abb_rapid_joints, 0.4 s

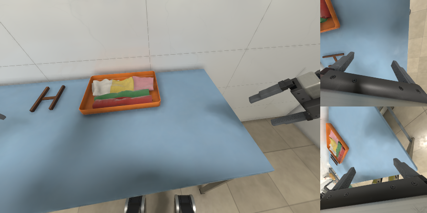R joints 115 96 -113 118 -64 70 -143, 354 -319 154, 19 54 -82, -28 -77 -58, 110. L joints 94 113 -81 128 -86 94 -90, 259 448 173, 14 2 -99, -95 28 -13, 108. Torso joints 351. Base. Head 0 49. Camera 118 0 442, 66 0 -75, 0 -100 0
T_ROB_R: MoveAbsJ [114.7,96.4,-113.0,117.7,-64.3,69.9,-142.8], vmax, fine, tool0;
T_ROB_R: g_MoveTo 110.0;
T_ROB_L: MoveAbsJ [94.2,112.6,-80.9,128.4,-86.3,93.6,-90.2], vmax, fine, tool0;
T_ROB_L: g_MoveTo 108.3;
Set_torso [351.5];
Set_base [0.0,0.0,0.0];
Set_head [0.0,48.6];

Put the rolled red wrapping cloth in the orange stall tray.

T_ROB_R: MoveAbsJ [114.7,96.4,-112.9,117.7,-64.3,70.0,-142.7], vmax, fine, tool0;
T_ROB_L: MoveAbsJ [94.5,113.0,-81.1,128.1,-86.5,94.2,-90.8], vmax, fine, tool0;
Set_base [-0.1,0.0,0.0];
Set_head [-0.1,48.7];
